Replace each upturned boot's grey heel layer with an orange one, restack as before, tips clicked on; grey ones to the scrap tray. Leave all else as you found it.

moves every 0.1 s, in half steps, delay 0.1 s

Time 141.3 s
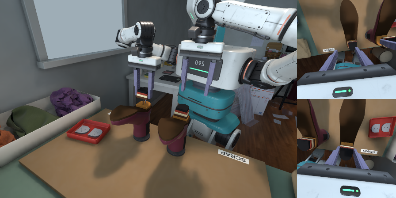C525 R494573400500600501412500548053e465518468 L542556375500600500412500548072e596507327

hold
hold
hold
R500516500
R500532500e496508505
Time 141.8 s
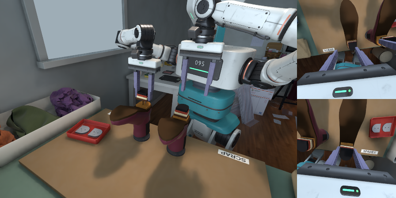C525 R494575401500600501412500548053e464519468 L542556375500600500412500548072e596507327

R500534500
R500524500
R501514502
hold
hold
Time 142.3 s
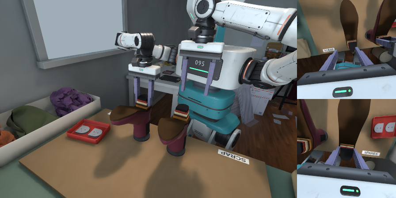C525 R494582401500600501412500548053e464521468 L542556375500600500412500548072e596507327

R500502500500500500513
hold
hold
hold
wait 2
R500492500
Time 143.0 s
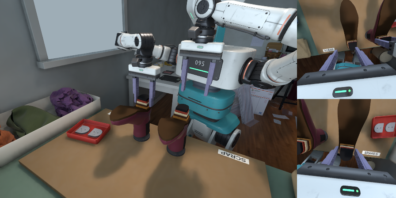C525 R494582401500600500412500548066e464522469 L542556375500600500412501548072e596507327

R501478502
R502468503
R502466503500498500500
R499474503
hold
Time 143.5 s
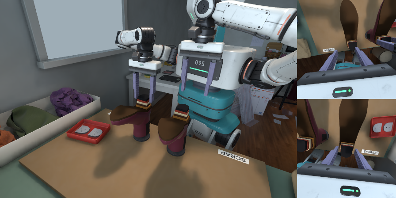C525 R495576401500600500412500548066e464519469 L542556375500600500412500548072e596507327

hold
R500500500500500500463
hold
hold
hold
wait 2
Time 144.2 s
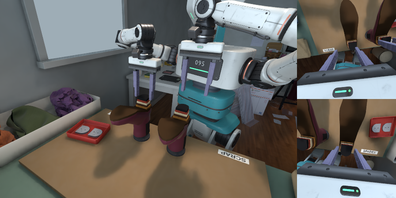C525 R495574401500600500412500547052e464519469 L542556375500600500412500548072e596507327

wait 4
R500508500
R500516500
R500524500
R500532500
R500540500
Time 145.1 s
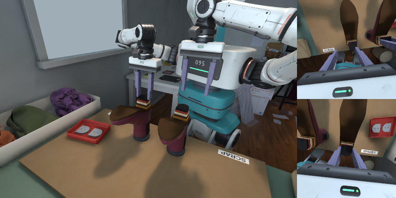C525 R495575401499600500412500547045e464519469 L542555375500600500412500548072e596507327

R499544503
R499544503
hold
hold
R499530503
R499520503
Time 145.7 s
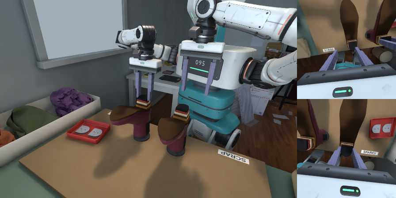C525 R495576401499600498412500547045e464520470 L542556375500600500412500548072e596507327

R499508503
R499498503
R501496502
hold
hold
hold
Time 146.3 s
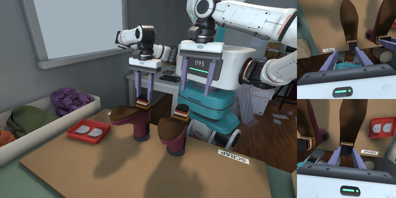C525 R495576401500600499412500547045e464520469 L541556375500600500412501548072e596507327

R499498503502500499523
R498500501
hold
hold
hold
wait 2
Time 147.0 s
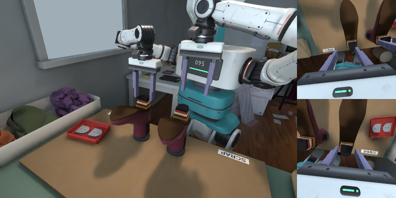C525 R494575401500600500412500547068e464520469 L541556375500600500412501548072e596507327

hold
R501486502e504486500
R500466500
R495442503
R490424506500500500522
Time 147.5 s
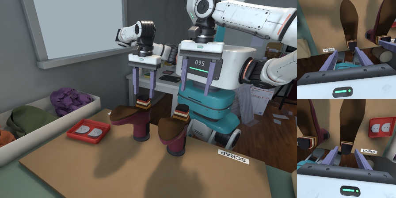C525 R494570401500600500412500547068e465517469 L542556375500600500412500548072e596507327

R482416509e518454510
R478420511e526438520
R481438511e525444522
R486460508e516468511
R493482504e507488503
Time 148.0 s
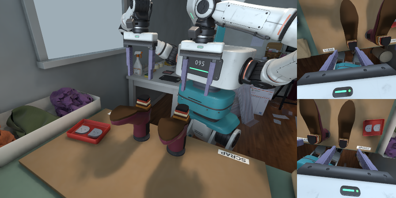C525 R490550404500600500412500547090e470505473 L542556375500600500412500548072e596507327

hold
hold
hold
hold
hold
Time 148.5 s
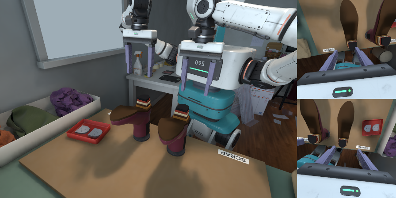C525 R489549404500600500412500547090e471503474 L542556375500600500412500548072e596507327

hold
hold
hold
hold
hold
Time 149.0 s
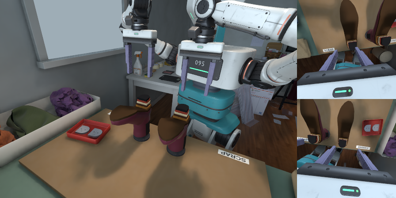C525 R489549404500600500412500547090e471503474 L542556375500600500412500548072e596507327

done
